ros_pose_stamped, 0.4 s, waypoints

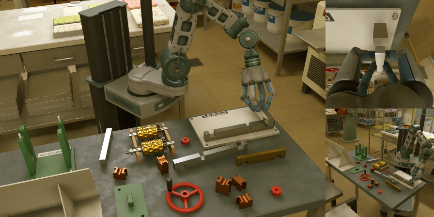R 552 149 71, 43 -26 -86, 89 27 36, 26, tips 0 -22 156, 23 0 157, 0 23 157, -22 0 156. Base. Camera 1043 -877 817, -58 59 -56, 73 68 -5
pose: {position: {x: 0.5519, y: 0.1490, z: 0.0714}, orientation: {x: 0.605, y: 0.752, z: 0.033, w: 0.259}}
gripper: {position: 0.0265}
thumb: {thumb_x: 0.0000, thumb_y: -0.0222, thumb_z: 0.1564}
index: {index_x: 0.0232, index_y: 0.0000, index_z: 0.1569}
middle: {middle_x: 0.0000, middle_y: 0.0233, middle_z: 0.1566}
ring: {ring_x: -0.0222, ring_y: 0.0000, ring_z: 0.1561}
base: {forward: 0.0000, left: 0.0000, turn_left: 0.000}

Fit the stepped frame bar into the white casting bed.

pose: {position: {x: 0.5519, y: 0.1487, z: 0.0554}, orientation: {x: 0.605, y: 0.752, z: 0.034, w: 0.259}}
gripper: {position: 0.0120}
thumb: {thumb_x: 0.0000, thumb_y: 0.0020, thumb_z: 0.1427}
index: {index_x: -0.0148, index_y: -0.0010, index_z: 0.1319}
middle: {middle_x: 0.0020, middle_y: -0.0137, middle_z: 0.1316}
ring: {ring_x: 0.0118, ring_y: -0.0010, ring_z: 0.1341}
